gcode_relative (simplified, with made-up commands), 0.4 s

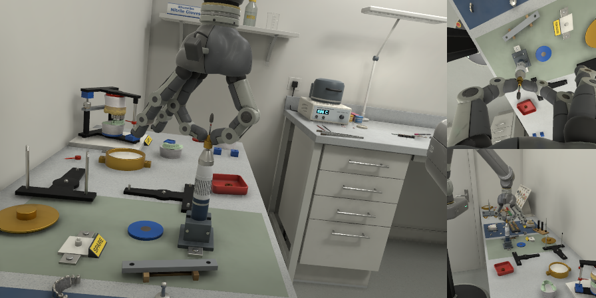R 484 -34 1039, -2 1 -100, 100 -4 -3, 6, tips 0 -18 158, 30 109 169, 0 10 160, -30 109 169. Camera 293 502 1181, 28 -92 -26, -94 -32 13

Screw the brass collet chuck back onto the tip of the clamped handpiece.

G91 G1 X-1.0 Y-1.9 Z0.0 A0.0 B0.0 C-37.8 S0.0
M100 (index) 0.0 0.9 -0.4
M100 (ring) 0.0 0.9 -0.9
